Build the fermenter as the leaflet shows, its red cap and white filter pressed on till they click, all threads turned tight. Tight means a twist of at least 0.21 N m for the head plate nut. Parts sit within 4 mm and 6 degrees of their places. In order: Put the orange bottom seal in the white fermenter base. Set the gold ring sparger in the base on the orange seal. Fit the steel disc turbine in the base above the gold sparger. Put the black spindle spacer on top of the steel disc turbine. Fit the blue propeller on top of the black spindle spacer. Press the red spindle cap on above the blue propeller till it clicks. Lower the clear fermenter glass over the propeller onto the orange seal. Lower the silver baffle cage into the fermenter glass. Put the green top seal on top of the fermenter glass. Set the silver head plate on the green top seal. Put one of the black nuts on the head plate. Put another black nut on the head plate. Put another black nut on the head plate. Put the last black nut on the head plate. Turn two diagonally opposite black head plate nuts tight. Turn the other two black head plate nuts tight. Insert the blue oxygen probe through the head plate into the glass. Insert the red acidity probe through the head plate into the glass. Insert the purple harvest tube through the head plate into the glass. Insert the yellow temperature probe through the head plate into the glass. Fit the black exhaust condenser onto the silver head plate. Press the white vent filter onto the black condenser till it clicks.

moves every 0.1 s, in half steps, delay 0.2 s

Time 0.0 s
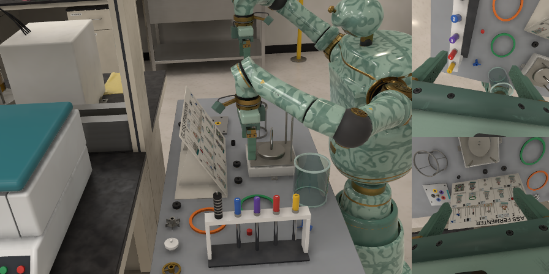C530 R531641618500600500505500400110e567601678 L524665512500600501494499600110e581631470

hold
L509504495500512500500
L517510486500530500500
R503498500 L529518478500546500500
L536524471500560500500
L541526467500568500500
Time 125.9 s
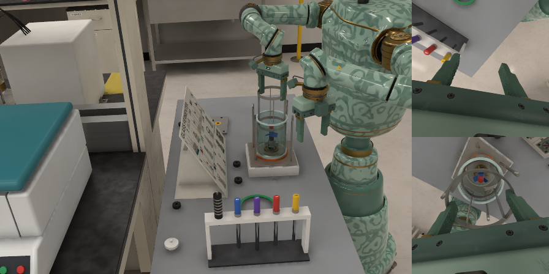C530 R554680615500600500431500573086e542622686 L570666522500600500592500538070e636626494

R501562501
R501560501
R501550501
R501536499
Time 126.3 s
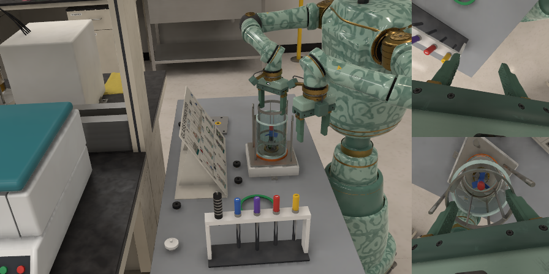C530 R554694615500600500431500573086e543631685 L570666522500600500592500538070e636626494

R503526500
R501520501
hold
R500502500
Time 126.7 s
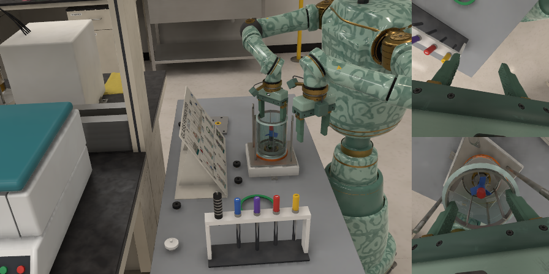C530 R555702615500600500431500573086e543635685 L570666522500600500592500538070e636626494

hold
hold
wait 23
R501498501500500500490 L500500500500500500462
R501498501500500500490
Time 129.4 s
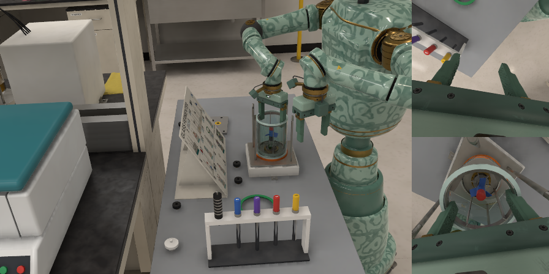C530 R554703615500600500431500573086e543635685 L570666522500600500592500538070e636626494

R500498500500500500490
R500500500500500500484
hold
hold
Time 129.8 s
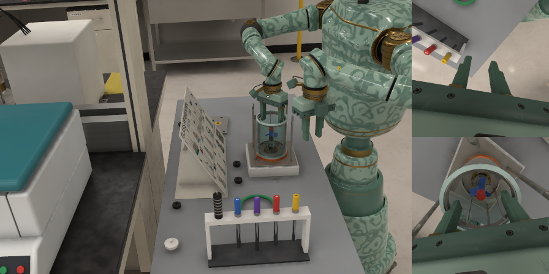C530 R554702615500600500431500573060e543635685 L570666522500600500592500538032e636626494

R501496501
R501480501 L491510503500494500500
R500458500 L479526506500488500500
R498432504 L463552510500480500500
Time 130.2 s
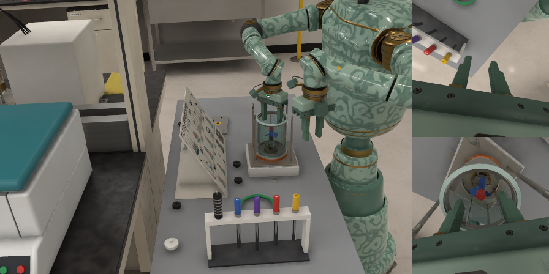C530 R555699615500600500431500573060e543634685 L569668522500600500591500541032e635626494

R497412514500498500500 L453574511499472501500
R489408538500494500500 L447590514499468501500
R482414563500490500500 L443596515500468500500
R477430584501486499500 L443598515500468503500
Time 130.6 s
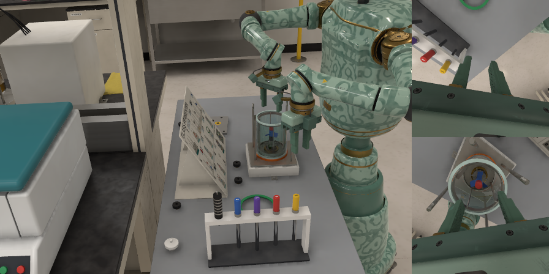C530 R553681621500600499429500571060e542623690 L558685524501600500580499560032e626633496

R474450598501484499500 L443598515500466503500
R472466608501482499500 L443598515500466503500
R471478612501480499500 L443600515499468501500
R469486614500480500500 L443600515499468501500
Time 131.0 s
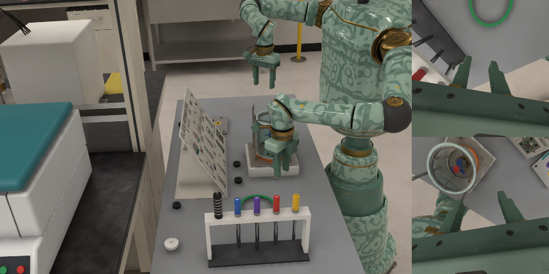C530 R548671639500600499422500563060e546614712 L547704527501600500565499576032e615643503

R469490614500482500500 L443600512500468503500
R469492614503482500500 L447594511500470503500
R471492615503482500500 L453586511499472501500
R469492616503482500500 L467566509497480503500
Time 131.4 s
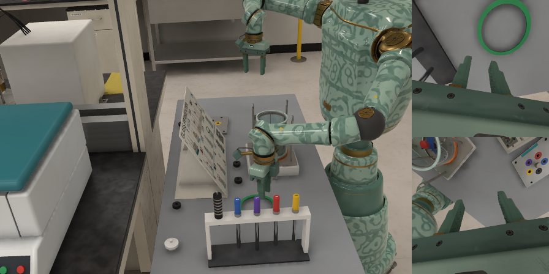C530 R541668667500600499413500549060e558612735 L533729530501600501543499590032e603655514

R468492615501482501500 L481546506498488504500
R471490609501482501500 L490524501500494503500
R473492605503482500500
R477494590503486500500
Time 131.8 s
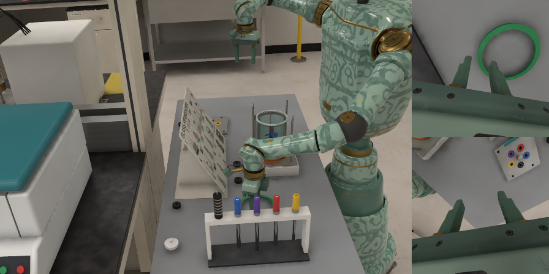C530 R535666689500600499408500538060e573614751 L529737531501600500535500594032e598660522

R482496569503488500500
R490498539
R498500513
hold
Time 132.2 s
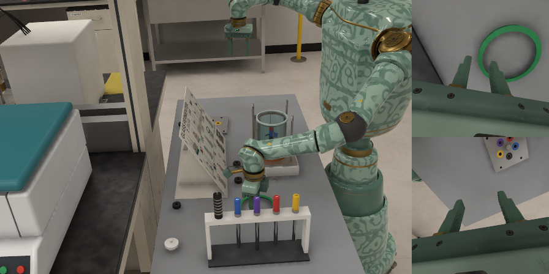C530 R531665704500600499405500530060e580616756 L529737531500600500535500594032e598660522

hold
L497512503
L493524504
L494530503
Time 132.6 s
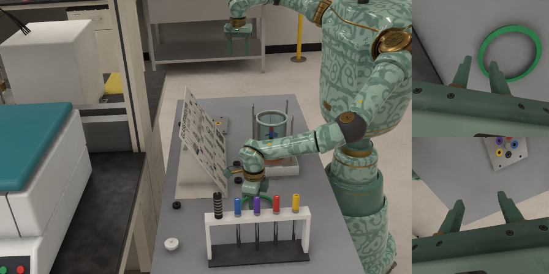C530 R531665704500600500405500530060e580616756 L529739532500600500535500594032e597661523

L496530501500498500500
L500526500
L503520500
L503512500
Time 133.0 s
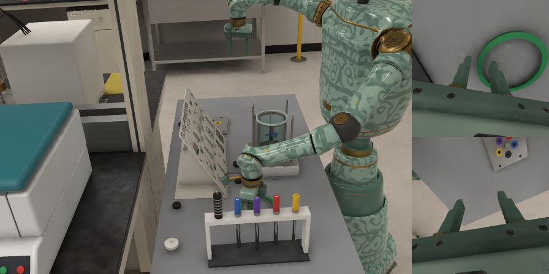C530 R531665704500600500405500530060e580616756 L528746532501600500535500594032e595663528

L500504500
hold
hold
L500498500500500500468
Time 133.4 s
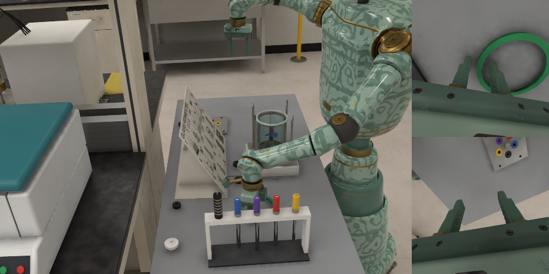C530 R531665704500600500405500530060e580616756 L528747532500600500535500594032e595664529

hold
hold
hold
L503496500
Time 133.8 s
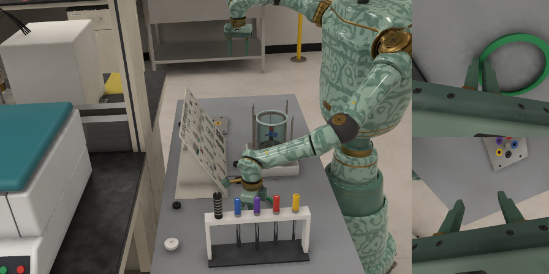C530 R531665704500600500405500530060e580616756 L528747532500600500535500594008e595664529

L501476499
L501454501
L502428514
L508408526500500500500
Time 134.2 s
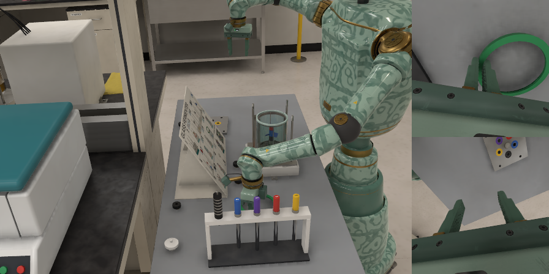C530 R531665704500600500405500530060e580616756 L528742532500600500535500594008e596662525

L512392533
L513388537
L511388539
L511390541
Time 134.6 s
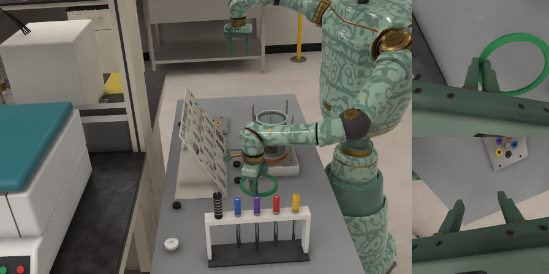C530 R531665704500600500405500530060e580616756 L530719539499600499535501594008e599653517

L513392546
L517394553501500499500
L519402564
L522412576
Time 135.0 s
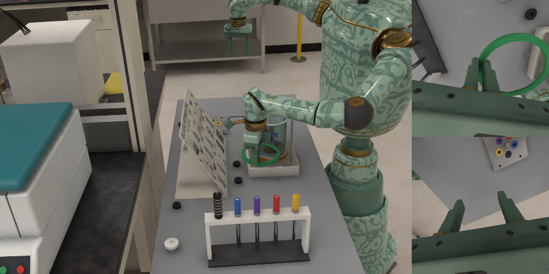C530 R531665704500600500405500530060e580616756 L533696549500600500535501594008e597642514

L527426587
L529440599
L532458604
L535474613
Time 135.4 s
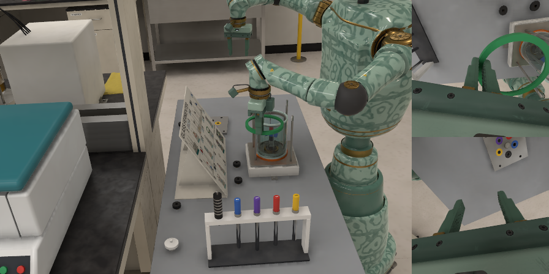C530 R531665704500600500405500530060e580616756 L539679567500600499535501594008e591632517

L535492613
L533508609
L530534590
L522554564503500500500
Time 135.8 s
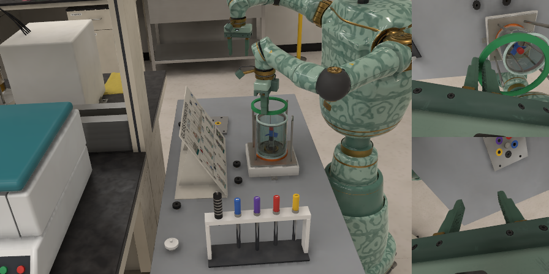C530 R531665704500600500405500530060e580616756 L547678594500600499535501594008e581627529

L513556534
L505544511
L501524501
hold
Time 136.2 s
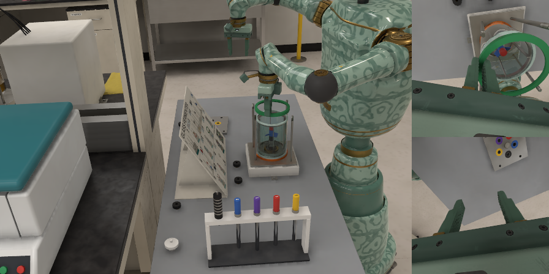C530 R531665704500600500405500530060e580616756 L549689601501600500535500594008e579634534

L500500500
hold
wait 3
L501512499500502500500
L500526497
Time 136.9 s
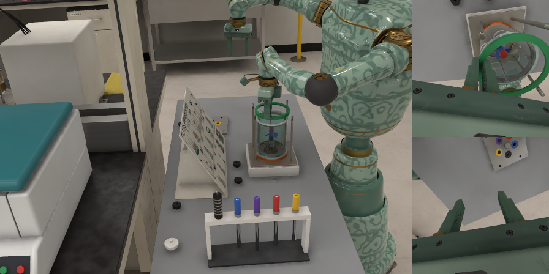C530 R531665704500600500405500530060e580616756 L549690601500600500535500594008e579635534

L499522499
L500512500
L501506501
L503506500e501512501
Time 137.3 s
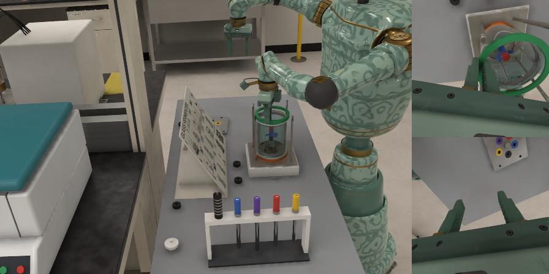C530 R531665704500600500405500530060e580616756 L549694600501600500535500593008e579638534

L503508500
L500508500
L500504500
L501500501499500499500
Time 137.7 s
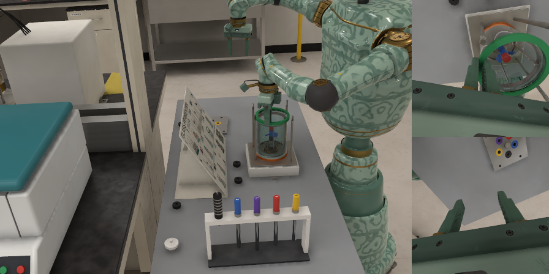C530 R531665704500600500405500530060e580616756 L549696601500600500536500593008e580640534

hold
hold
R500498500500500500490 L501500499500500500512
hold
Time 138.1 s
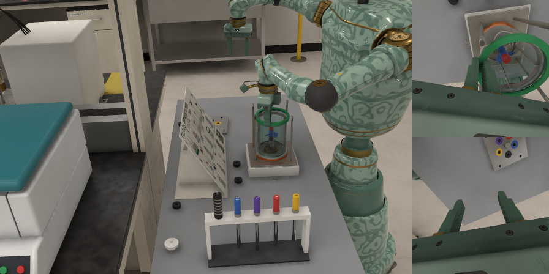C530 R531665704500600500405500530060e580616756 L549696601501600499536500593008e579640535

hold
L500498500
R500502500500502500500 L501496499
R493510498500510500500 L502480493500502500500
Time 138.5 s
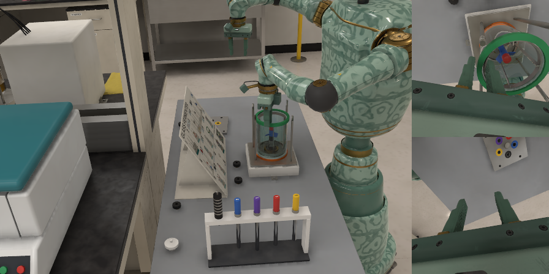C530 R531665704500600500405500530050e580616756 L549696601501600499536500593020e579640535

R482524498500520500500 L505462482500506500500
R469550496500534500500 L514454451500514500500
R459576494500546500500 L522454419500524500500
R454590491499554501500 L527456398500530500500e561484418
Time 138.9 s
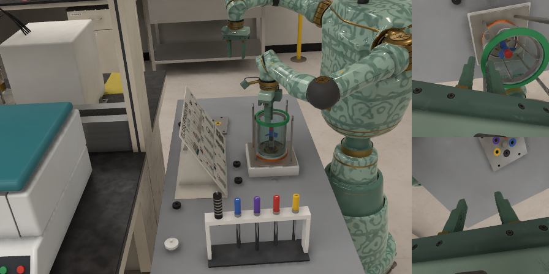C530 R527671703500600500410500545050e577617754 L551689595501600499541500591020e581635530

R451596491500556503500 L530458389500532500500
R451598494500556503500 L532462388500532500500
R451600494499556501500 L532466388499532499500
R451600494499556501500 L532466388499534499500
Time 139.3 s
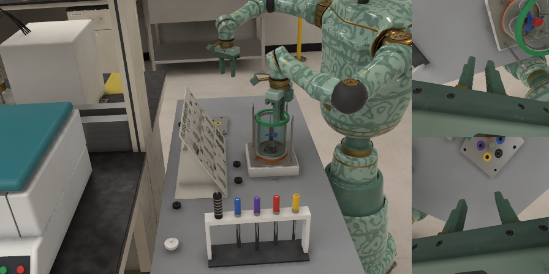C530 R516692702500600500436500577050e569624748 L557680572500600500561500579020e597632511

R449600493501556501500e460542455 L532466385499534499500
R451598494501556501500e459546448 L532468385499534499500
R451598494500556503500 L533470386499534499500
R455592496500550503500 L530472392499532499500
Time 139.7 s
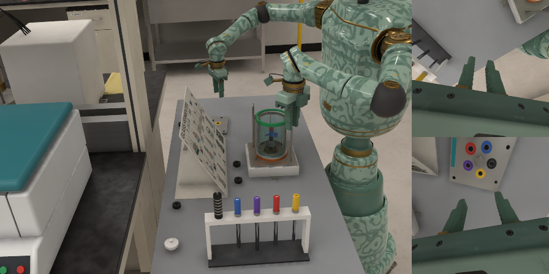C530 R503717700501600500480500598050e560634738 L564672544500600500581500558020e618629499

R461584496500544503500 L530472398499530499500
R472562496500530503500 L524478420499524499500
R484544498500518503500 L516484441499516499500
R494520500 L508492471499508499500
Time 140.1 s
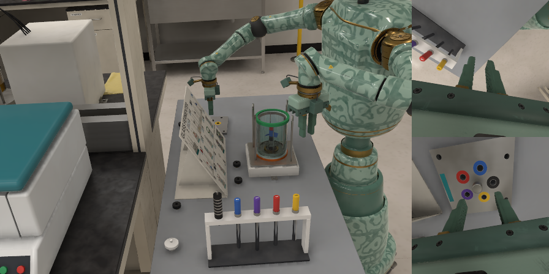C530 R496733700501600500507500600050e555645726 L569667525500600501591500542020e634627494

R499506501
R500500500500500500500
hold
hold
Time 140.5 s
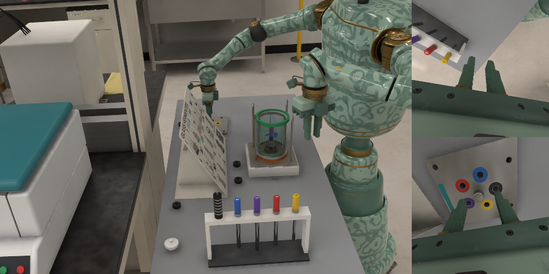C530 R495736700500600500510500599050e554647724 L570666522500600500592500538020e636626494

hold
L503498500
R501510499
R502526496
R500536494 L500500500
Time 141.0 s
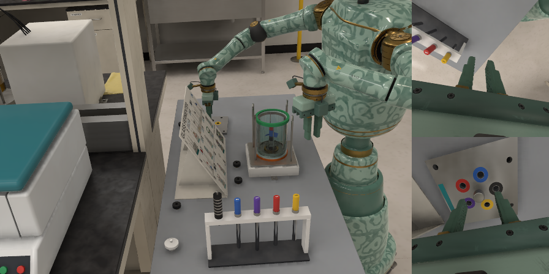C530 R495737699500600500510500599050e554648724 L571666522500600500592500538020e636626494

R500536497
R501524499
hold
R500500500
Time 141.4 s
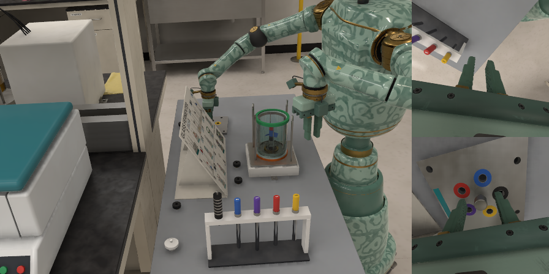C530 R495744699500600500510500599050e554653720 L570666522500600500592500538020e636626494

hold
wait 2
R501500501500502500460
R501500501500502500460
R500498500500500500462
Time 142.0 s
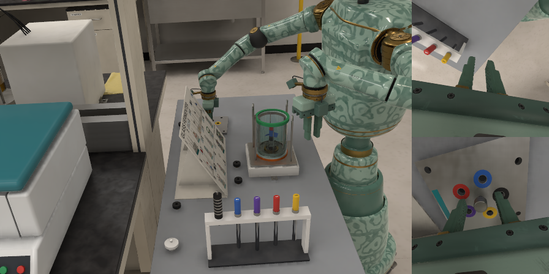C530 R495744699500600500510500599050e554653720 L570666522500600500592500538020e636626494

R500498500
R500494500
R500474500
R500446500
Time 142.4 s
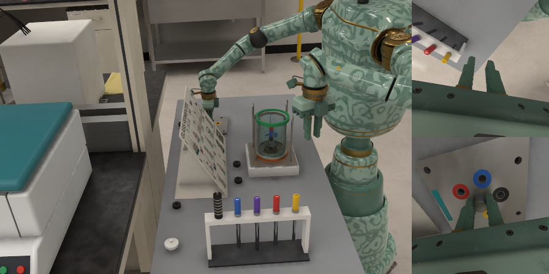C530 R495744699500600500511500599021e554653720 L570666522500600500592500538020e636626494

R500412500
R500382500
R500368500
R500368500
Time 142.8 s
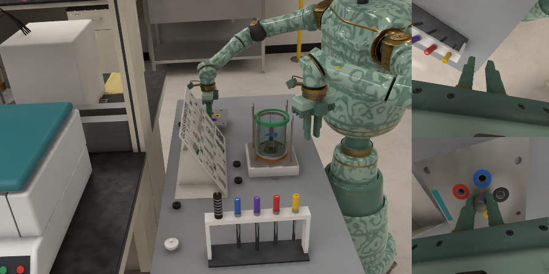C530 R495727699500600500510500599021e554643727 L570666522500600500592500538020e636626494

R499370499500500500500
R500370497500498500500
R506372489500494500500
R511372476500488500500
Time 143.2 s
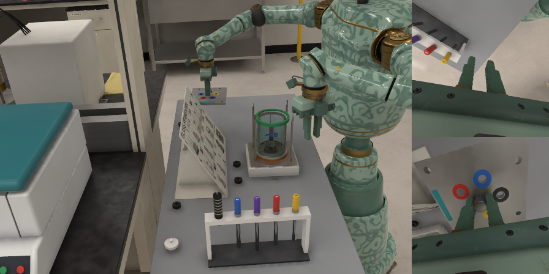C530 R496697699501600500509499600021e556629734 L570666522501600500592500538020e636626494

R521382455499476501500
R532396435499464501500
R542420414500452500500
R551444397500444500500
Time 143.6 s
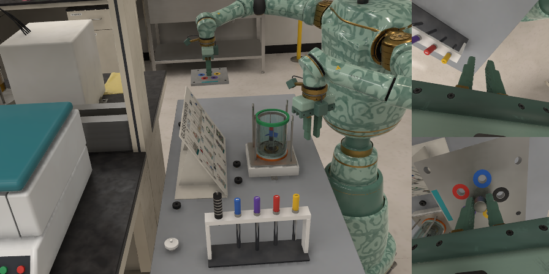C530 R501674688500600500488500599021e557617734 L570666522501600500592500538020e636626494

R556470390500440500500
R557488389499438499500
R557498389497438500500
R559502387497438500500e472488435
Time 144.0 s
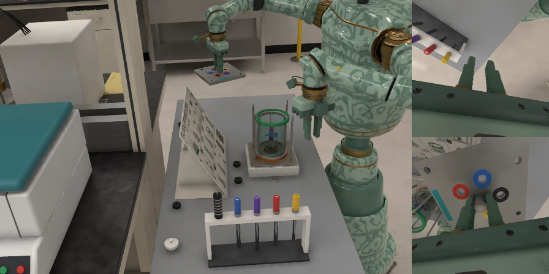C530 R511670667500600501449499586021e552613725 L570666522501600500592500538020e636626494

R559504390499438499500
R559504390500438500500
R559506387500436500500
R559510387500438500500
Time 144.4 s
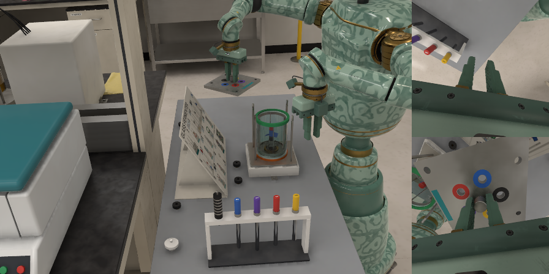C530 R525672639500600501412500547021e546611710 L570666522501600500592500538020e636626494

R554514394497442500500
R547518410497448500500
R535522437499464499500
R519524468500482500500
